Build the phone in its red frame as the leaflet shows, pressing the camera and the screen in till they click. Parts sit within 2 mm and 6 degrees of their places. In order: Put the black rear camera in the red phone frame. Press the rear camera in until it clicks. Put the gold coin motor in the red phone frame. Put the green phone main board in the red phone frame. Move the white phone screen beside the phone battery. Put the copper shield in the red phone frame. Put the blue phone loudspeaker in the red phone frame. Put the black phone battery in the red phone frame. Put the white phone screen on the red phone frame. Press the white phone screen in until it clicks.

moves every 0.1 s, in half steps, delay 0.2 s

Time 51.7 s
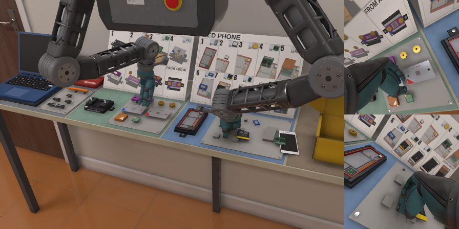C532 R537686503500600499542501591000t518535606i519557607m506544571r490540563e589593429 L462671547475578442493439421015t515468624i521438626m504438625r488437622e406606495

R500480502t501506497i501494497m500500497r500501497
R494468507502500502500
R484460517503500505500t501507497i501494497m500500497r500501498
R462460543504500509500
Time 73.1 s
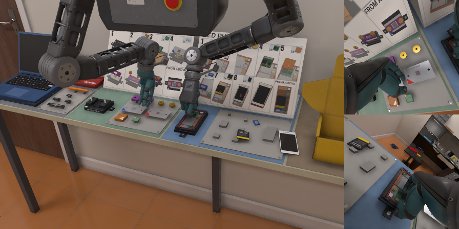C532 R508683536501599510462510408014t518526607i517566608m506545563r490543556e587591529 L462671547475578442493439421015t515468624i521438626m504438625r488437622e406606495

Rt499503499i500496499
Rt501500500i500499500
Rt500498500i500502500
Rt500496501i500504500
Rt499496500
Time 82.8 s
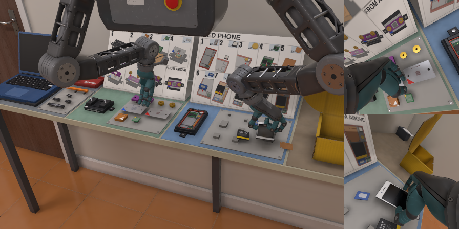C532 R566677494492600503596508472034t515513611i515580611m506544564r490543557e591592430 L462671547475578442493439421015t515468624i521438626m504438625r488437622e406606495

R399506544497510495500e345554517
R406510542497510495500e351536520
R419514536497510495500e370522524
R441514527499508496500e411514526
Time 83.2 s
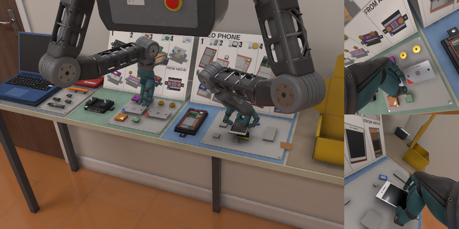C532 R545677504496600502593504465034t515513611i515580610m506545563r490543556e565606435 L462671547475578442493439421015t515468624i521438626m504438625r488437622e406606495

R462516517499506496500
R482516508
R495516503
R500512500
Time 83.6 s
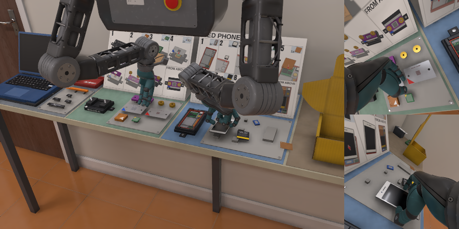C532 R532680509499600500591501459034t515513611i515580610m506545563r490543556e546610440 L462671547475578442493439421015t515468624i521438626m504438625r488437622e406606495

R500510498
hold
hold
R500502500t500505500i501494499
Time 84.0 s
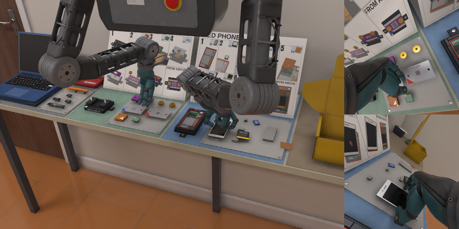C532 R532682510500600500591500459034t515513610i515580610m506545563r490543556e545610441 L462671547475578442493439421015t515468624i521438626m504438625r488437622e406606495

R500498500t500502500i500498500
R500496500t500499502i500501502
R500494498t500497504i500503505
R502490498t499497504
R500488500t500497503i500503504m500499505r500498504
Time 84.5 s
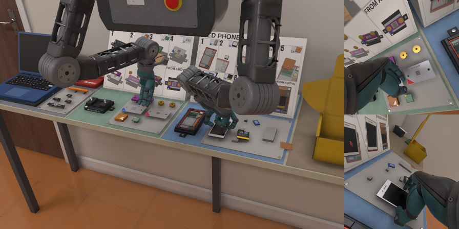C532 R531682510500600500591500459034t515513611i515580611m506545563r490543556e545610441 L462671547475578442493439421015t515468624i521438626m504438625r488437622e405606495

R500484500i500501501m500498507r500499505
R500482500m500498507r500499505
R500486500m500500506r500499506
Rm500500504
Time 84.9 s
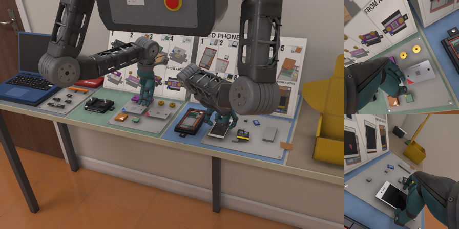C532 R532679510500600500591500459039t515510615i515584616m506544567r490542559e545610440 L462671547475578442493439421015t515468624i521438626m504438625r488437622e405606495

Rm500501503r500499504
Rm500500502r500499502
hold
R504496499500496500500t501509492i501490492
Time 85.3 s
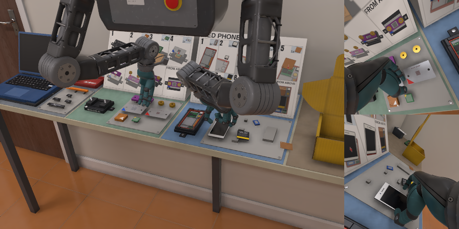C532 R531678510500600500591500459039t515510615i515584616m506544573r490541565e545610440 L462671547475578442493439421015t515468624i521438626m504438625r488437622e405606495

R509488496500486500500t500505500i500495500
R526482485502468500500t501515498i501486497m500500498r500500498
R551482472502448498500t500501496i500499496m500501500r500500501
R576486459503432496500i500501494m500500501r500500501
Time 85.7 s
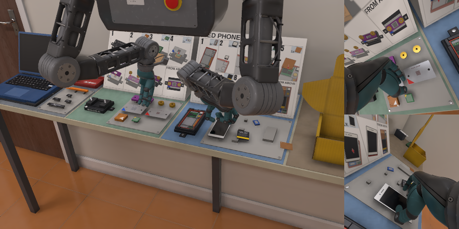C532 R533676509500600500594500465029t515516612i516577613m506543574r490540566e546609439 L462671547475578442493439421015t515468624i521438626m504438625r488437622e405606495

R590488451502422498500t500495495i500504496m500500501
R596492449504420499500t501500498i500500499
R599496447504420499500t501505499i501492498m500500499r500500499
R601500447504420499500t500501500i500498500m500500501r500500499
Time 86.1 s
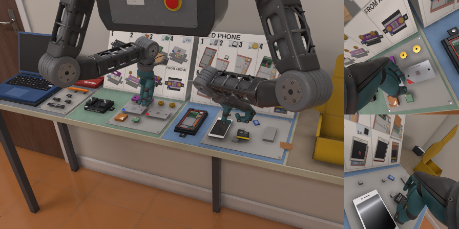C532 R548673501500600502599500513027t516517607i516576608m506544574r490540566e571601429 L462671547475578442493439421015t515468624i521438626m504438625r488437622e405606495

R601504447504420501500t501506499i501494499m500500499
R603510448504418501500t500499500i499503501m500500501
R601516447504418501500r500500501
R589520453504424501500
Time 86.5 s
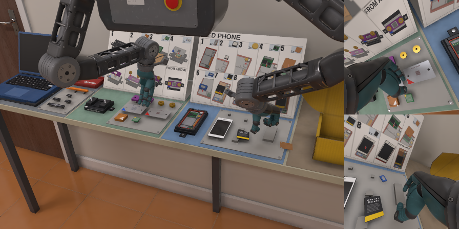C532 R568674490498600505577498564020t516522606i517570607m506544574r490540565e605575427 L462671547475578442493439421015t515468624i521438626m504438625r488437622e405606495

R571524462502436502500t500499500
R548526473500450502500
R530524484500464502500
R514518491500478500500
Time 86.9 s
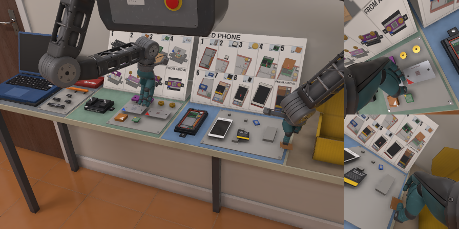C532 R585678481495600505537497593024t516520606i516574608m506544575r490540566e622555438 L462671547475578442493439421015t515468624i521438626m504438625r488437622e405606495

R505508497500490500500
R500502500
hold
hold
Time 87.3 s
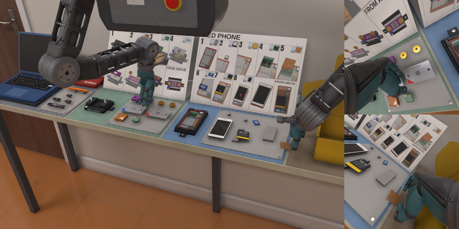C532 R587681479494600504523498597023t516520606i516574608m506544575r490540566e623553440 L462671547475578442493439421015t515468624i521438626m504438625r488437622e406606495

R496512501
R491522502502500502500
R491524502
R498518502
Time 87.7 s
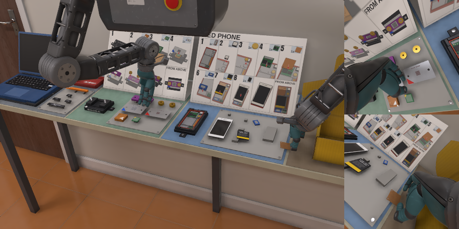C532 R587682480494600504523497597023t516520606i516574608m506544575r490540566e623554439 L462671547475578442493439421015t515468624i521438626m504438625r488437622e405606495

R502514502
R500512500
R498510500
R500508500
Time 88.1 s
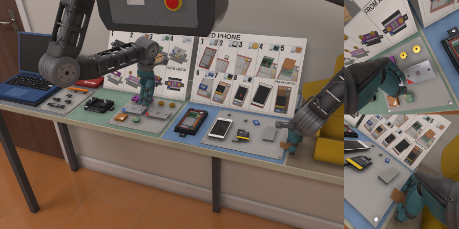C532 R586686480493600505523497597023t516520606i516574608m506544575r490540566e621558437 L462671547475578442493439421015t515468624i521438626m504438625r488437622e406606495

hold
hold
hold
Rt500504501i500495500
R500504502
